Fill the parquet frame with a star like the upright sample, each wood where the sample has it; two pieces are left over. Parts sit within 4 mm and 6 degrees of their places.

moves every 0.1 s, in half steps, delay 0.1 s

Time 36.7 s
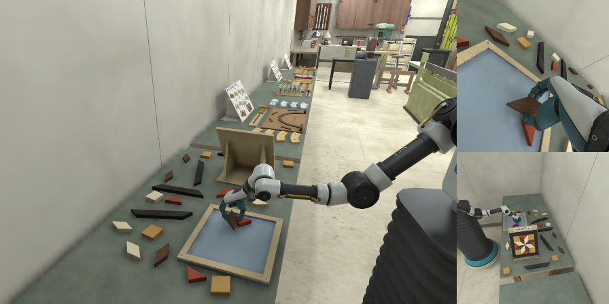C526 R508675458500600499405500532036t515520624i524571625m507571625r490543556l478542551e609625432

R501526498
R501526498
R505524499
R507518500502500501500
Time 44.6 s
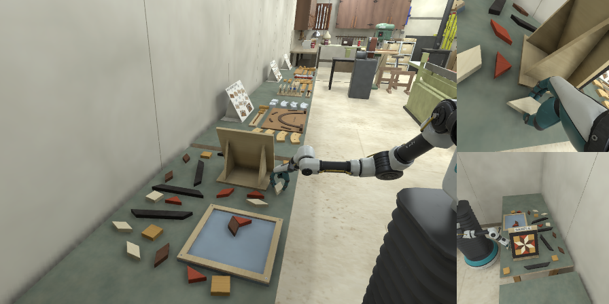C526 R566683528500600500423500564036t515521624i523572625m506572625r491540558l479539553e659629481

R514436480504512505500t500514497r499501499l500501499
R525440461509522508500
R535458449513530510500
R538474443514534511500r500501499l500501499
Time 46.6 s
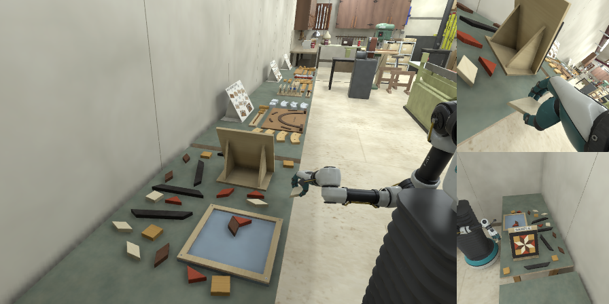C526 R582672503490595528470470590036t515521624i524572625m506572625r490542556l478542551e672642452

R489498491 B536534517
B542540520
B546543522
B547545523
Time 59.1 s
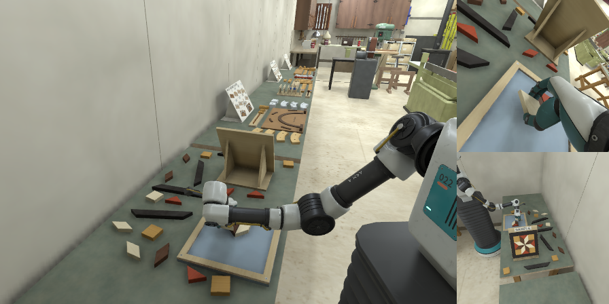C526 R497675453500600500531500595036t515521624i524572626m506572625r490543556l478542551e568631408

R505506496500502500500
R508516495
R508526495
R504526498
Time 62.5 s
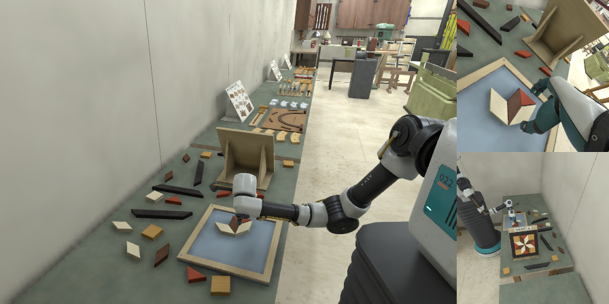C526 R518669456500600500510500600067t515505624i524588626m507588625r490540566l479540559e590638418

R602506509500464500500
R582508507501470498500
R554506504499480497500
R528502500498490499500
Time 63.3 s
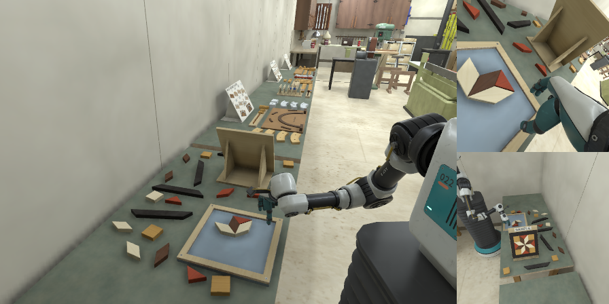C526 R539671458500600499484501599067t515505624i524588626m506588625r490540566l479540559e624631438

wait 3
R497500498
R495500497
hold
hold
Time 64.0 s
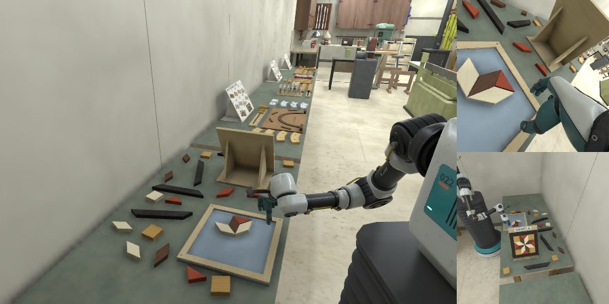C526 R539671458500600499484501599067t515505624i524588626m506588625r490540566l479540559e624631438

hold
B500499500
B499496498
B498491495
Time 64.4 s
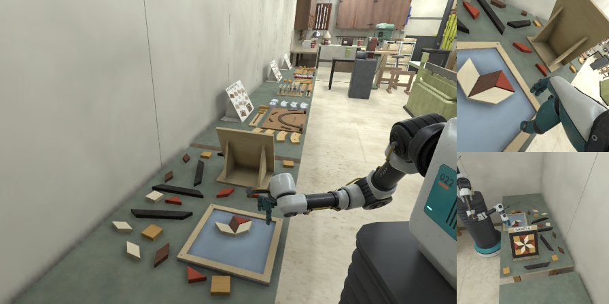C526 R539671458500600499484501599067t515505624i524588626m506588625r490540566l479540559e623631438

B497485491
B496479489
B495474486
B495469484
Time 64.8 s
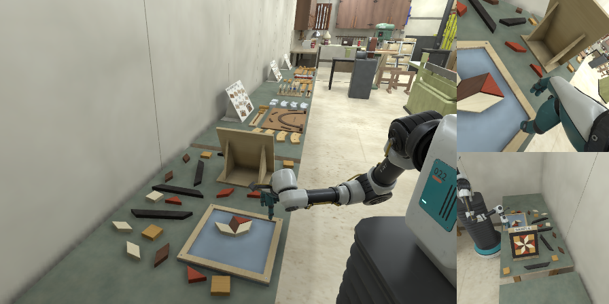C526 R543671467500600500487501599067t515505624i524588626m506588625r490540566l479540559e626631444

B494466481
B493463480
B492459478
B491457477
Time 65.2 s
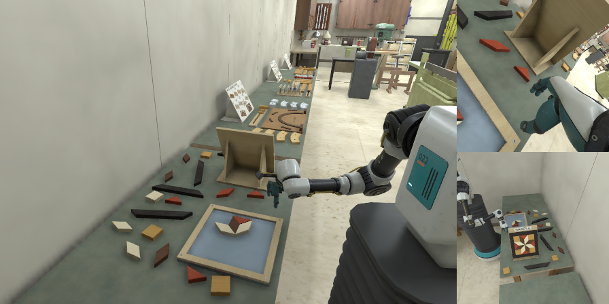C526 R552671486500600499493501600067t515505624i524588626m506588625r490540566l479540559e634631457

B491455475
B491454475
B491453474
B490453475
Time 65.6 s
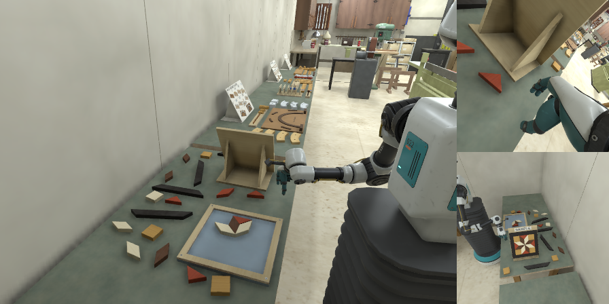C526 R566671510500600499500501600067t515505624i524588626m506588625r490540566l479540559e645631475

B490454475
B491457476
B492459477
B493461479
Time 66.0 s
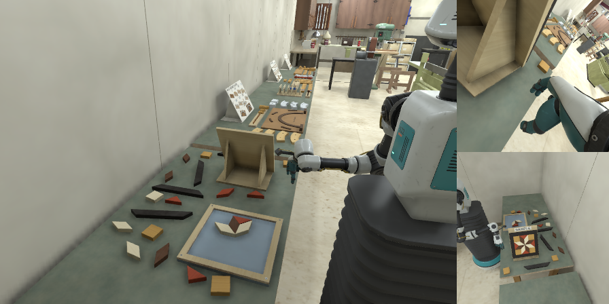C526 R580671530500600499506501600067t515505624i524588626m506588625r490540566l479540559e658631492

B493464481
B494469483
B495473485
B496477488
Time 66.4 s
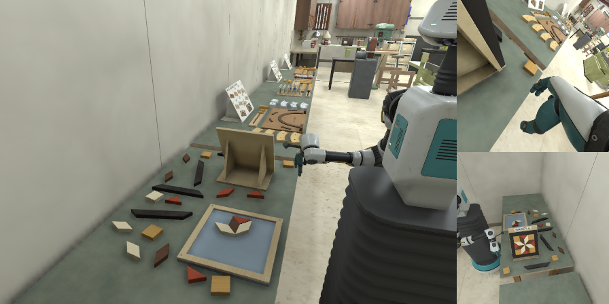C526 R594671549500600499513501599067t515505624i524588626m506588625r490540566l479540559e668631504

B497482491
B498488494
B499494497
hold
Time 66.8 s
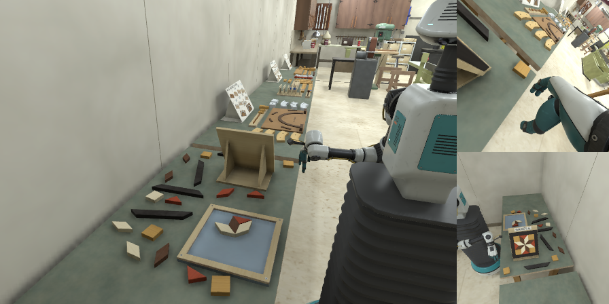C526 R600671556500600499515501599067t515505624i524588626m506588625r490540566l479540559e674631511

hold
hold
hold
hold
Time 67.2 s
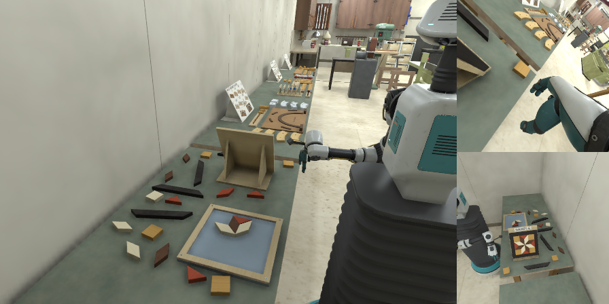C526 R600671556500600499515501599067t515505624i524588626m506588625r490540566l479540559e674631511

hold
hold
hold
R496492507
R493486519
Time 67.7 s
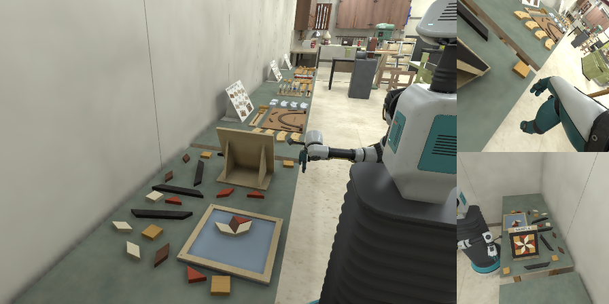C526 R600671556500600499515501599067t515505624i524588626m506588625r490540566l479540559e674631511

R487484541500502500500
R483486560
R477492582500502500500
R475496597502502501500
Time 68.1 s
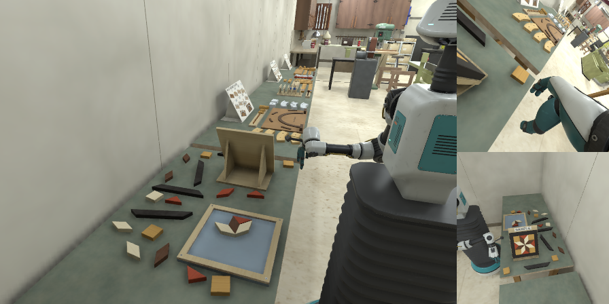C526 R598669564500600499516501599067t515505624i524588626m506588625r490540566l479540559e672627518

R473502605503504499500
R474504603
R475508585502502501500
R483506564502502501500
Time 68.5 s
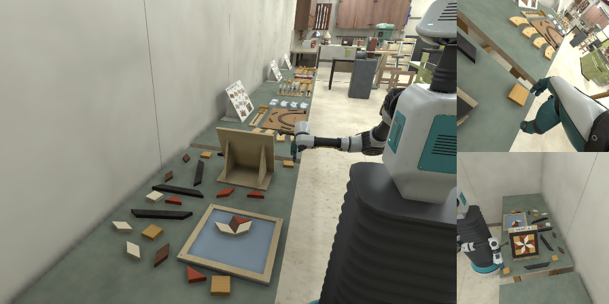C526 R593670584500600499518500598067t515505624i524588626m506588625r490540566l479540559e663624526

R491504534
R496500514
hold
hold
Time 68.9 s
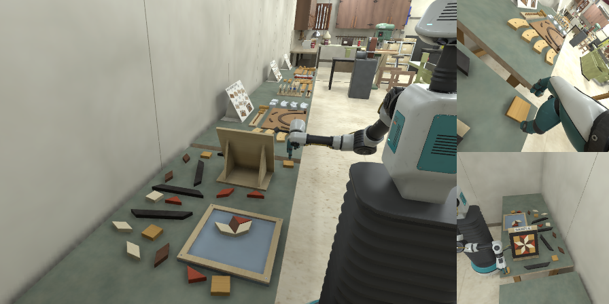C526 R591671593500600500519500598067t515505624i524588626m506588625r490540566l479540559e657624527

hold
hold
hold
R497528498
R497558498500498500500
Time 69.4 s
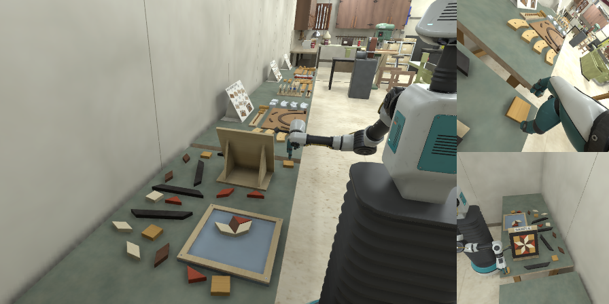C526 R591671593500600500519500598067t515505624i524588626m506588625r490540566l479540559e657624527

R498568496
R501554498
R501534498
R501516498
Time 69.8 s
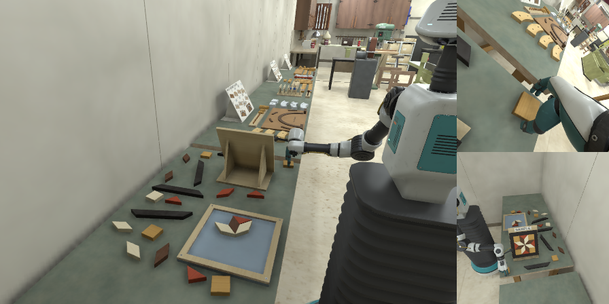C526 R590684593500600500518500598067t515505624i524588626m506588625r490540566l479540559e653628522

hold
hold
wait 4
R502496497
hold
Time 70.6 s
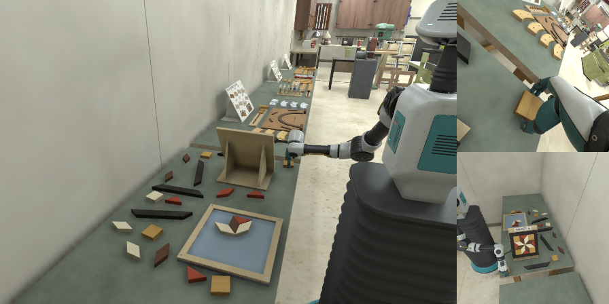C526 R590685593500600500518500598067t515505624i524588626m506588625r490540566l479540559e652629521

R501496498
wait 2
Rt500506500i500490500m500495500
hold
Ri500497500m500495500
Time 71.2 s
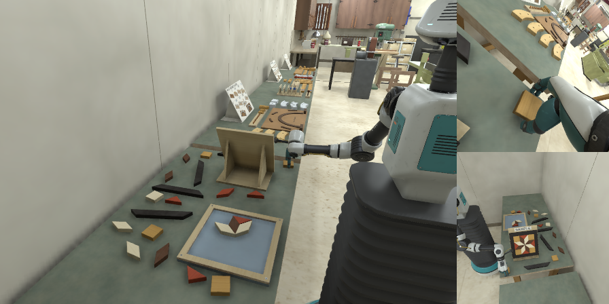C526 R591685593500600500518500598065t515506624i524585626m506587625r490540566l479540559e652629521

Rt501500500i500499500m500495500
Rm500499500
Rt500506500i499495499m500498499r500500499
R499496497t500512499i499493499m500496499r500500497l500500498
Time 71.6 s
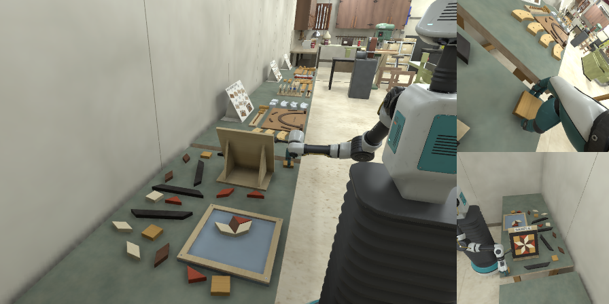C526 R591685593500600500518500598057t515509624i524580626m506581626r490540566l479540559e652629521

Rt500516499i499492499m500495499l501500497
Rt501514499r500500497
Rt501515499i499490499m500493499r500500497l501501498
Rr500500497l500500498
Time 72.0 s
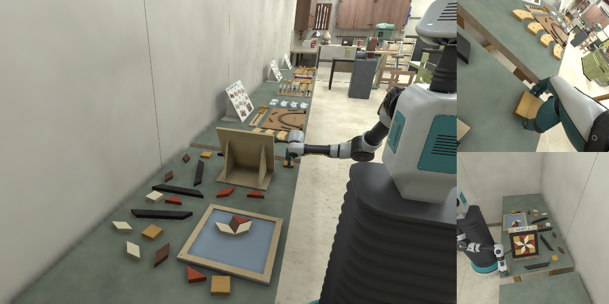C526 R590685593500600500518500598053t515512624i524579625m507580625r490540563l479540557e652629521

Rr500500497l500500498
R501490498t502516498r500500497l500500498
R501478498
R501458494r500501498l500501498
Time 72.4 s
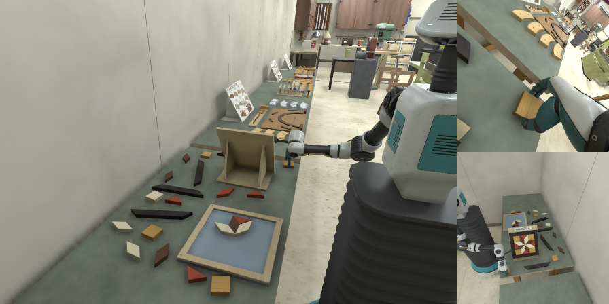C526 R590685593500600500518500598053t515511624i523579625m507579625r490540559l479540554e652629521

R501440487498496499500
R501434466496488500500
R505438436490474501500i500491499m499494499r499501499l500501499
R510454408487466502500
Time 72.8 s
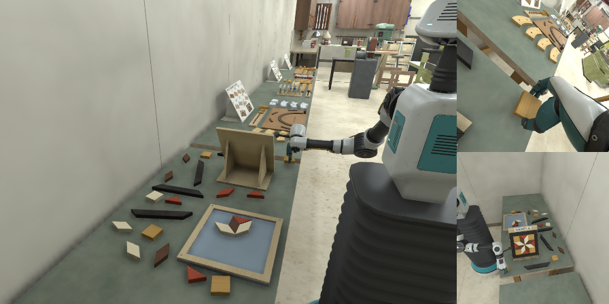C526 R591677592500600500516500599053t515512624i523579625m507579625r491541557l479541552e658625525

R513470396486460501500
R511488395485460498500r500501499l500500499
R507498397485460498500
R505506396483460497500
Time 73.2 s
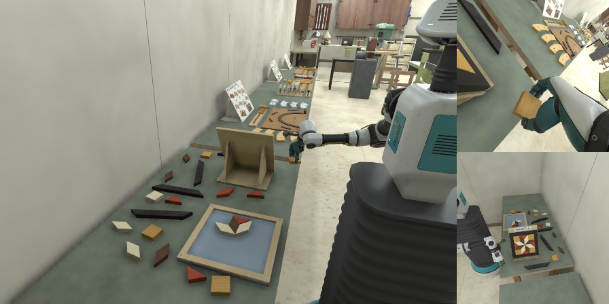C526 R593669574500600492493508599053t515512624i524579626m506579625r490542557l478542551e674615530

R507510397484460495500
R506512406486464496500
R504512423490472497500
R502508450492482498500
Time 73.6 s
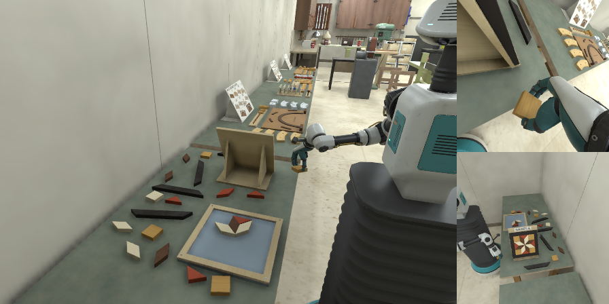C526 R595671552507598483465519592053t515512624i524579626m506579625r490542556l478542551e682613529

R497504473497490498500
R497500489
hold
R498498499498500499500
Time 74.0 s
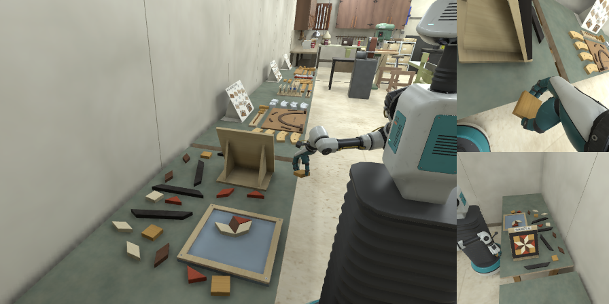C526 R596672545510598481457522588053t515512624i524579626m506579625r490542556l478542551e683617525

hold
hold
B500500501
B498502509
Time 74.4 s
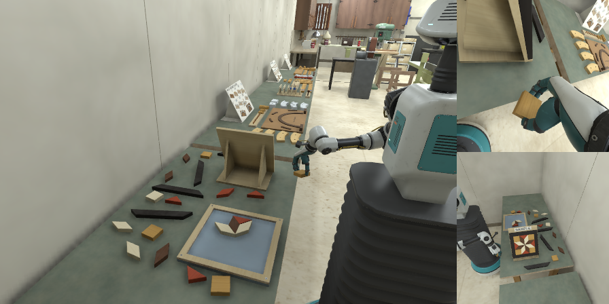C526 R596672545510597480457522588053t515512624i524579626m506579625r490542556l478542551e683616525

B493505523
B488509540
B485512554
B482514563
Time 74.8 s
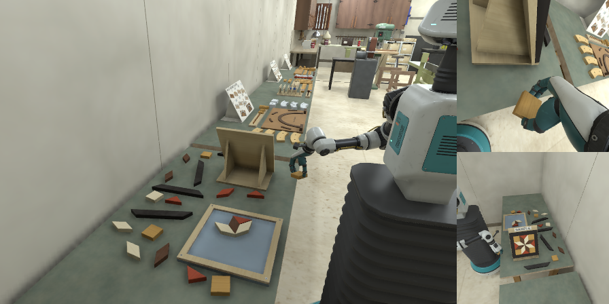C526 R590673540512597480452523585053t515512624i524579626m506579625r490542556l478542551e679616525

B480515570
B480515570
B481514566
B484513558
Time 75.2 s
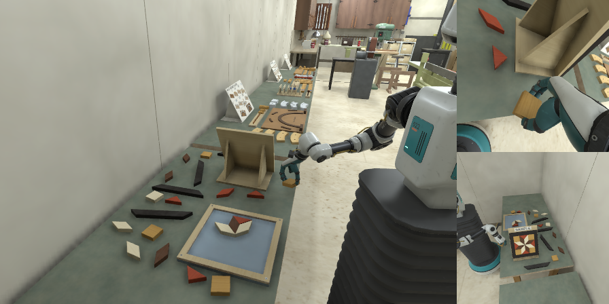C526 R576672520515597483436522574053t515512624i524579626m506579625r490542556l478542551e665616523

B488510545
B492506529
B497502514
R497498498499500502500 B505498511
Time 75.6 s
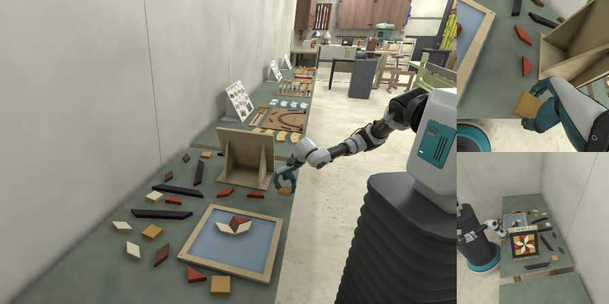C526 R568672504517597486427522564053t515512624i524579626m506579625r490542556l478542551e656616520

R497498498 B515493522
B527489538
R490502497501500498500 B536485551
B544482561
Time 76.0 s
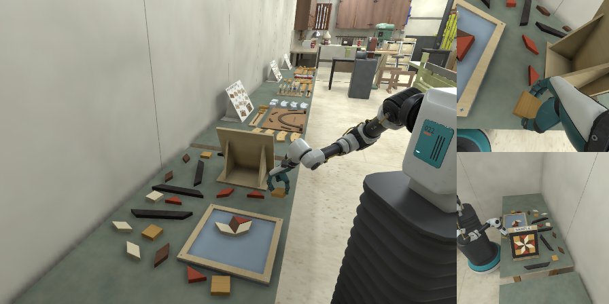C526 R557672500517598486422522559053t515512624i524579626m506579625r490542556l478542551e643616521

B547481567
B548481569
B545482566
B540484558
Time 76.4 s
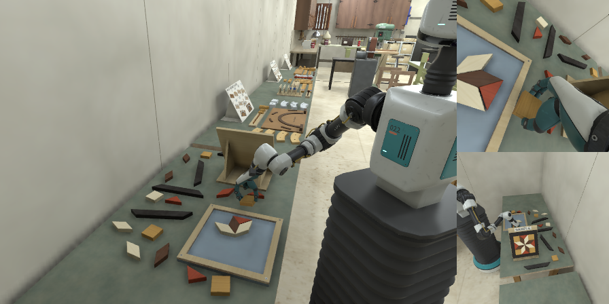C526 R520673484520597490413522543053t515512624i524579626m506579625r490542556l478542551e602617521

B532488546
B521492531
B510496516
hold
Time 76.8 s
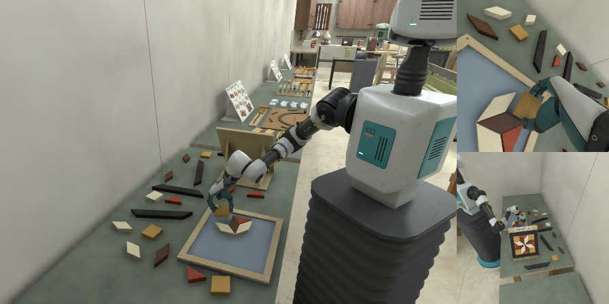C526 R498673468521597493408523532053t515512624i524579626m506579625r490542556l478542551e573616516

hold
hold
hold
hold
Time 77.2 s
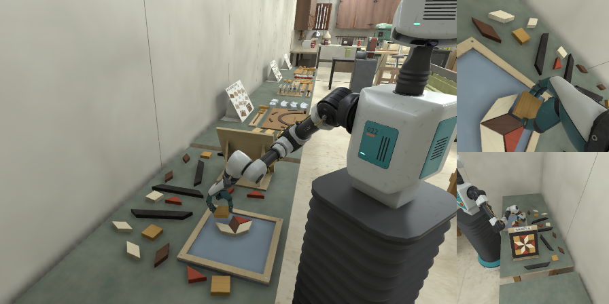C526 R497672467521598493407522530053t515512624i524579626m506579625r490542556l478542551e572616515

hold
hold
hold
hold
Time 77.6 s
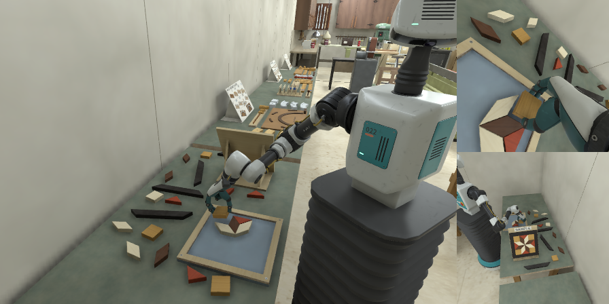C526 R496672467521598493407522530053t515512624i524579626m506579625r490542556l478542551e572616515

hold
R499498497
hold
hold
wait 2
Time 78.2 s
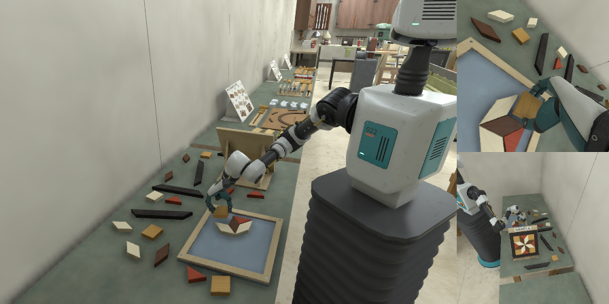C526 R497672467521598493407522530053t515512624i524579626m506579625r490542556l478542551e572616515

R499498495
hold
hold
hold
R501510503
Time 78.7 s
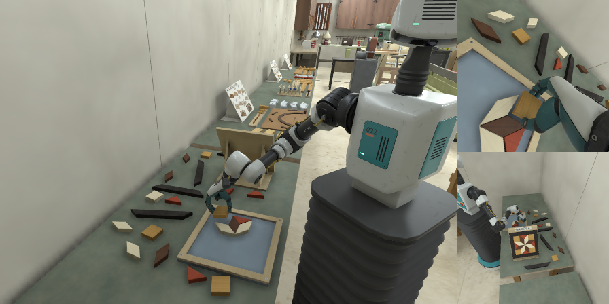C526 R496672466521598493407522530053t515512624i524579626m506579625r490542556l478542551e572617515

R501522505499502497500
R502530504
R501530498500502500500
R501526494
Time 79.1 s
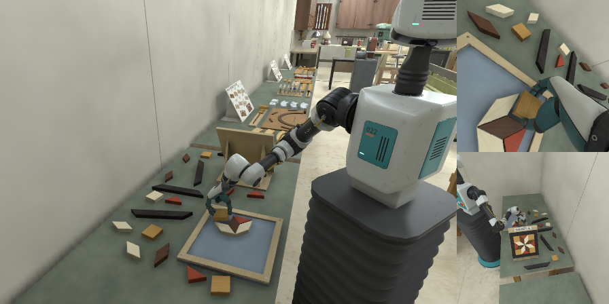C526 R497677467522597493408523531053t515512624i524579626m506579625r490542556l478542551e573619513

R503518490
R503510490
R502504492
R501500494
